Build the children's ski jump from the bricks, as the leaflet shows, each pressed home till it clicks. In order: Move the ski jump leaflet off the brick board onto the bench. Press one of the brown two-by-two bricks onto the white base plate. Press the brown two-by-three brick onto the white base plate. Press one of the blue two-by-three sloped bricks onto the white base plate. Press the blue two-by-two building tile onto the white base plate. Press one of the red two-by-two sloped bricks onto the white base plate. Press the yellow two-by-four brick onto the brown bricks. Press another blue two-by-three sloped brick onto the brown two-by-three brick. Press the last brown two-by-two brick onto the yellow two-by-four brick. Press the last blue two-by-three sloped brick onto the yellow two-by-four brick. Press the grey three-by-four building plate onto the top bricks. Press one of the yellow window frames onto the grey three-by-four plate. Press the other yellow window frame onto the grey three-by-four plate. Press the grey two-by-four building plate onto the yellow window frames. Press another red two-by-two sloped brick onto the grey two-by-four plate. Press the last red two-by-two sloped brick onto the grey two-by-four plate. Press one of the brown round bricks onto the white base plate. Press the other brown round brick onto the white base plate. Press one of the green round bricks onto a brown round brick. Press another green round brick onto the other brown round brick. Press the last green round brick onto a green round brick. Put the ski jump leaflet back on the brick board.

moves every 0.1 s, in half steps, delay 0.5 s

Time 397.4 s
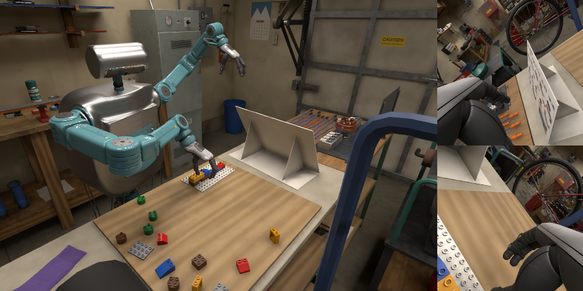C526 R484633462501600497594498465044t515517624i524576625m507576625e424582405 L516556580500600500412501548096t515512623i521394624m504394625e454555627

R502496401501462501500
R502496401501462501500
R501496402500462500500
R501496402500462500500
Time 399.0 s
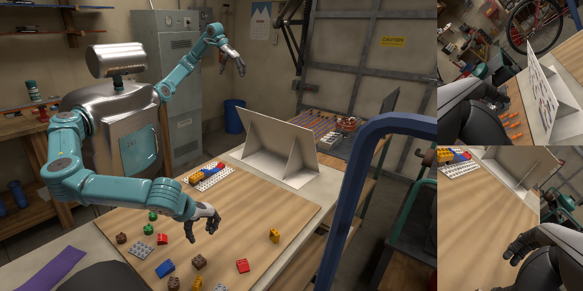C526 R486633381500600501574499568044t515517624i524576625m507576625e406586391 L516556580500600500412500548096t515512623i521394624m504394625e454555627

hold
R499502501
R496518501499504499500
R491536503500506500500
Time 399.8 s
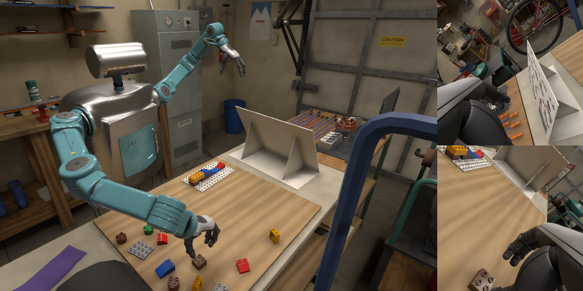C526 R485637379500600500572500570044t515517624i524576625m507576625e408588392 L516556580500600500412500548096t515512623i521394624m504394625e454555627

Rt500505500i500496500m500495500
R500504500t500504500i500496500m500495500
R500500500t500504500i500496500m500495500
Rt500504500i500496500m500495500
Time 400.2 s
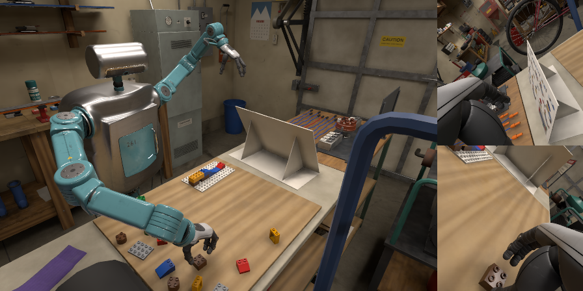C526 R484647379500600500574500567042t515519624i524575625m507575625e406592391 L516556580500600500412500548096t515512623i521394624m504394625e454555627

Rt500501500i500501500m500499500
Rt501514496i499494498m499494497
Rt503528490i498487496m499488494
Rt504536485i498482495m499483493
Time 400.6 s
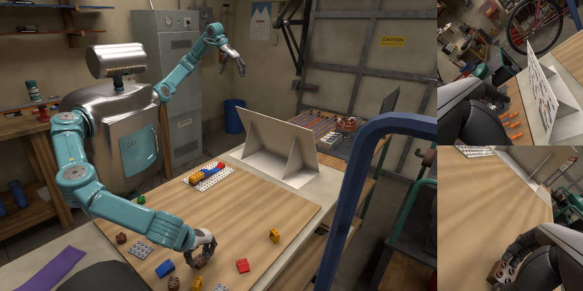C526 R484649379500600500574500567030t515524624i524570625m507569625e406593391 L516556580500600500412500548096t515512623i521394624m504394625e454555627

Rm499483493
R500486506i498482494m499482493
R498464513
R496452534500498500500
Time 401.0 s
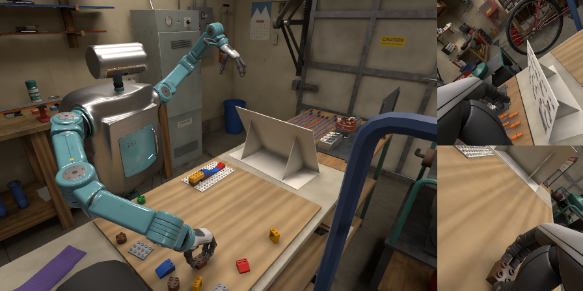C526 R484649379500600500574500567026t516527624i523568625m506568625e406593391 L516556580500600500412500548096t515512623i521394624m504394625e454555627

R492456563
R490466587501496499500
R488476600501496499500e465486484
R488482606500496500500
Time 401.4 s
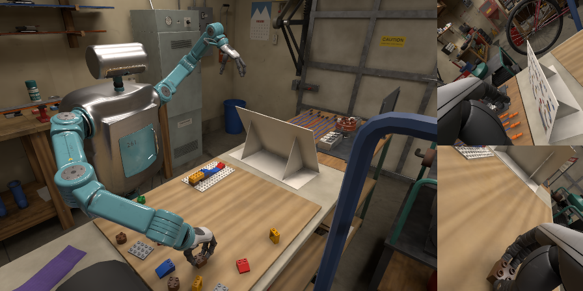C526 R484646380500600500574501567025t516528624i524568625m506568625e404591390 L516556580500600500412500548096t515512623i521394624m504394625e454555627

R486484607501496501500
R486486607503494500500
R488488606501494499500
R488488606e511486503
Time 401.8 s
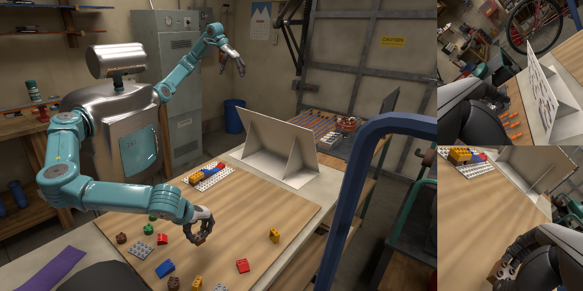C526 R482638397500600499573500569025t516527624i524568625m506567625e396588386 L516556580500600500412500548096t515512623i521394624m504394625e454555627

R488486606501496501500
R488486606501494501500
R488488606
R488486606501496499500
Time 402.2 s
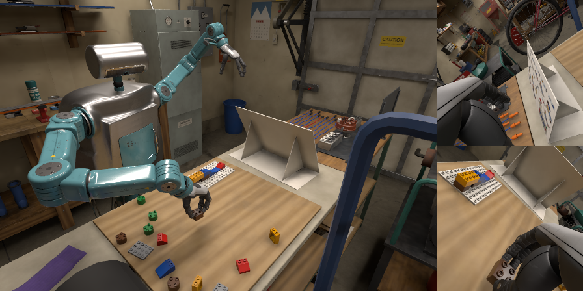C526 R479635419500600499570500571025t516527624i524568625m506567625e395587385 L516556580500600500412500548096t515512623i521394624m504394625e454555627

R488486606501496499500t502534486e542484521
R488490603501496501500
R488492600501496501500
R490496593500496500500
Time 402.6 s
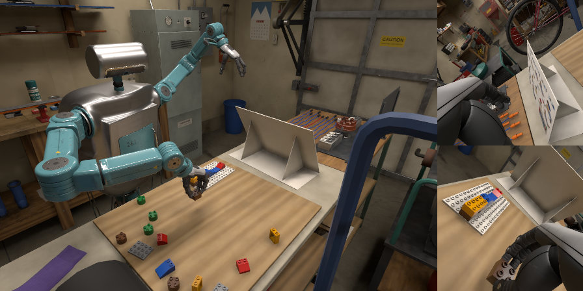C526 R477633442500600499568501573025t516527624i524568625m506567625e400584387 L516556580500600500412500548096t515512623i521394624m504394625e454555627

R490502579500496500500
R492510558
R495520532
R498520513
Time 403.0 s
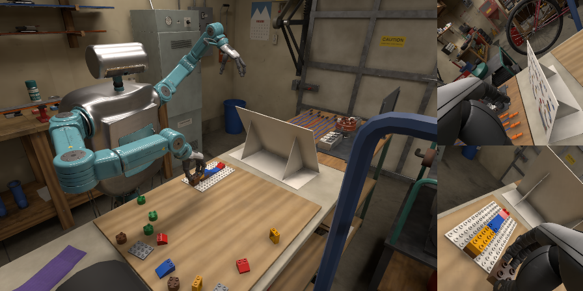C526 R474630466500600500566500575025t514527624i524568625m506568625e410581393 L516556580500600500412500548096t515512623i521394624m504394625e454555627

R500512503
hold
R500500500
hold
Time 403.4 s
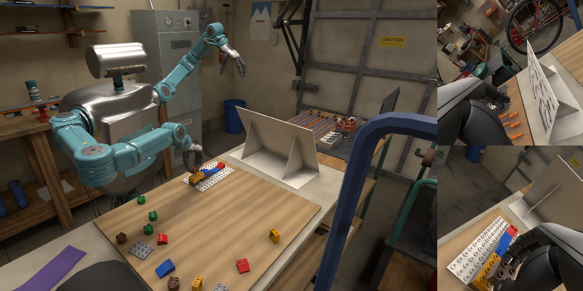C526 R473632477500600499565501576025t514527624i524568625m506568625e417582398 L516556580500600500412500548096t515512623i521394624m504394625e454555627

hold
R499506499503500500500
R499514499503502500500
R501516499
R503512500
R503510500
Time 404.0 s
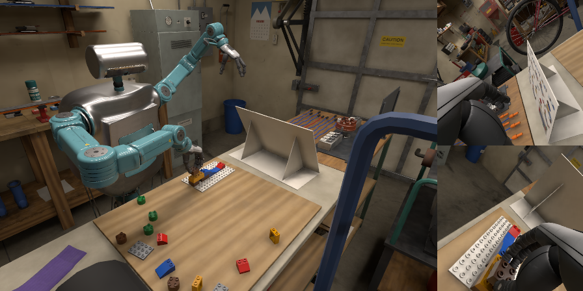C526 R473634477500600500565500576025t514527624i524568625m506568625e417583398 L516556580500600500412500548096t515512623i521394624m504394625e454555627

R500508500e500498500
R497504500e497496497
R493502498e496498496
hold
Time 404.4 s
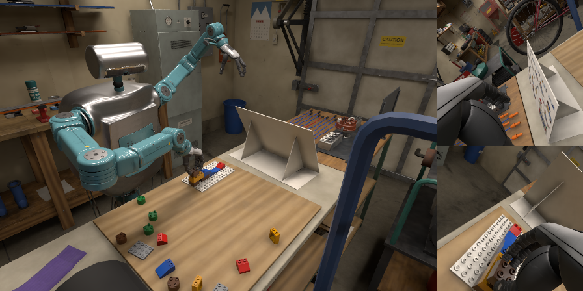C526 R473637477500600501565499576025t514527624i524568625m506568625e417585398 L516556580500600500412500548096t515512623i521394624m504394625e454555627

R499502501
R503502503
R504502502
R504502499
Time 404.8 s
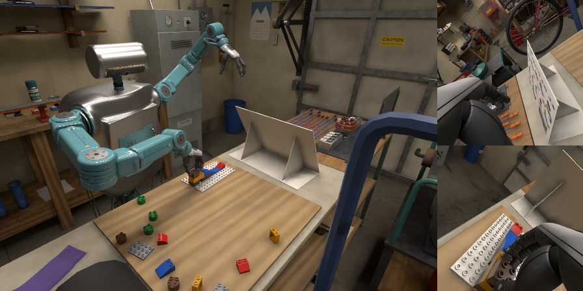C526 R472637477500600501565499576025t514528624i523568625m506568625e417585398 L516556580500600500412500548096t515512623i521394624m504394625e454555627

R502502496
R500508497
R501516499
R501522499
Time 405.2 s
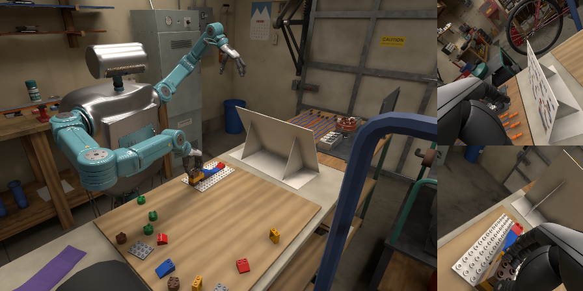C526 R472638477500600501565500576025t514527624i523567625m506568625e417585398 L515556580500600500412500548096t515512623i521394624m504394625e454555627

R501524499
hold
Rt505535485i498483495
hold
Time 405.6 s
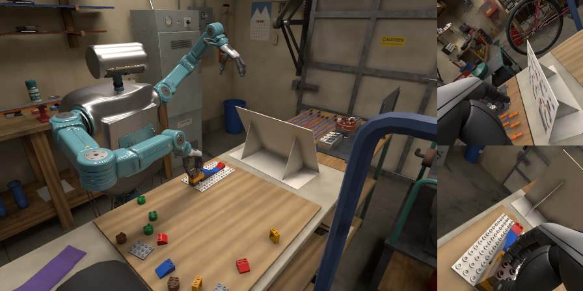C526 R472638477500600501565499576025t514527624i523567625m506568625e417585398 L515556580500600500412500548096t515512623i521394624m504394625e454555627

hold
R500510497t502519495i499491498m500491497
R500502497t499500500i500499500m500499500
R501502499t500499500i500501500m500501500
Rt500499500i500501500m500501500
R499502499t500499500i500502500m500502500
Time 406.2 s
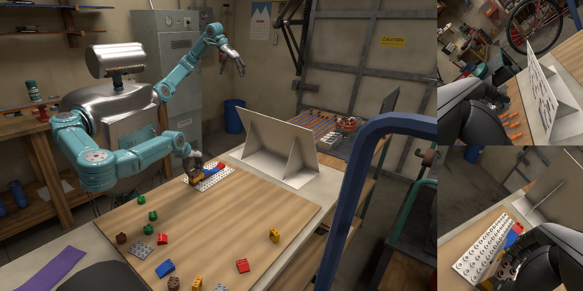C526 R472639477500600501565499576025t515527624i523567625m506567624e417586398 L515556580500600500412501548096t515512623i521394624m504394625e454555627

Rt500498500i500502500m500502500
Rt500493500i500506500m500505500
Rt500495500i500506500m500505500
R501496499i500504500
